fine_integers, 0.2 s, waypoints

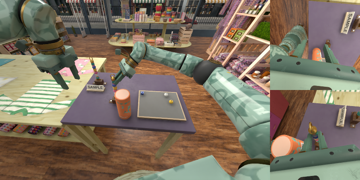R 533 -5 1149, -9 71 -70, 99 13 1, 19. L 458 167 1238, 1 5 -100, 89 -45 -1, 55. Base. Camera 118 -18 1471, 70 -16 -70, -23 -97 0
53318,-500,114904,-16197,-18509,-6877,1891,45772,16733,123810,-26512,-16246,-548,5500,0,0,0

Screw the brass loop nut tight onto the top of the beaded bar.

53333,-529,114846,-16177,-18511,-6895,1399,46510,15492,121898,-28264,-11941,-2345,5500,-8,6,1
